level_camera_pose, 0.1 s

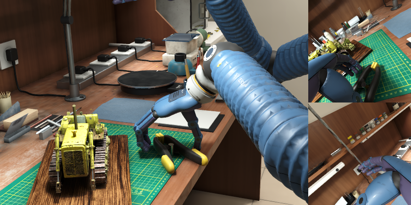R -96 106 1125, -95 20 -23, -24 0 97, 116, tips 15 -27 139, 23 111 142, 6 111 142, -11 111 137. L 23 415 894, -5 98 20, 99 7 -10, 96, tips 15 14 141, 23 -97 142, 6 -97 142, -10 -98 137. Camera 442, -1 33 94, 100 4 0
R476526531405520477476500597116t500500500i500500500m500500500r500500500 L506604474495598520599507490096t500500500i500500500m500500500r500500500

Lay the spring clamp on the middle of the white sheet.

L506604472492598518600507506096
